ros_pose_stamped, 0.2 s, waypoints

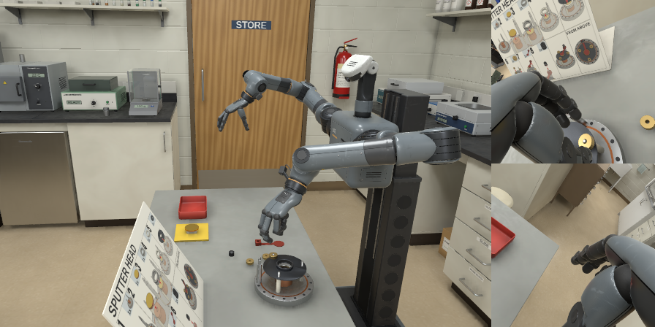R 520 -272 291, 0 -1 -100, 100 0 0, 96, tips 17 -13 122, 29 106 123, 6 107 125, -18 107 121. L 451 407 140, 0 -1 -100, -81 -58 0, 36, tips 17 -21 124, 26 -73 125, 6 -73 124, -13 -40 67. Base. Camera 637 1342 681, -10 -94 -33, -99 10 2
right_pose: {position: {x: 0.5204, y: -0.2722, z: 0.2905}, orientation: {x: 0.706, y: 0.708, z: -0.001, w: 0.004}}
right_gripper: {position: 0.0960}
right_thumb: {thumb_x: 0.0168, thumb_y: -0.0127, thumb_z: 0.1219}
right_index: {index_x: 0.0291, index_y: 0.1060, index_z: 0.1235}
right_middle: {middle_x: 0.0056, middle_y: 0.1070, middle_z: 0.1246}
right_ring: {ring_x: -0.0180, ring_y: 0.1068, ring_z: 0.1211}
left_pose: {position: {x: 0.4509, y: 0.4070, z: 0.1400}, orientation: {x: 0.890, y: -0.456, z: 0.004, w: 0.002}}
left_gripper: {position: 0.0359}
left_thumb: {thumb_x: 0.0170, thumb_y: -0.0205, thumb_z: 0.1239}
left_index: {index_x: 0.0259, index_y: -0.0727, index_z: 0.1250}
left_middle: {middle_x: 0.0056, middle_y: -0.0731, middle_z: 0.1242}
left_ring: {ring_x: -0.0131, ring_y: -0.0405, ring_z: 0.0666}
base: {forward: 0.0000, left: 0.0000, turn_left: 0.000}

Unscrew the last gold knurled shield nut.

right_pose: {position: {x: 0.5207, y: -0.2720, z: 0.2906}, orientation: {x: 0.707, y: 0.707, z: 0.000, w: 0.000}}
left_pose: {position: {x: 0.4503, y: 0.4241, z: 0.1429}, orientation: {x: 0.830, y: -0.557, z: 0.007, w: 0.000}}
left_gripper: {position: 0.0358}
left_thumb: {thumb_x: 0.0171, thumb_y: -0.0203, thumb_z: 0.1239}
left_index: {index_x: 0.0261, index_y: -0.0727, index_z: 0.1251}
left_middle: {middle_x: 0.0056, middle_y: -0.0728, middle_z: 0.1244}
left_ring: {ring_x: -0.0132, ring_y: -0.0406, ring_z: 0.0668}
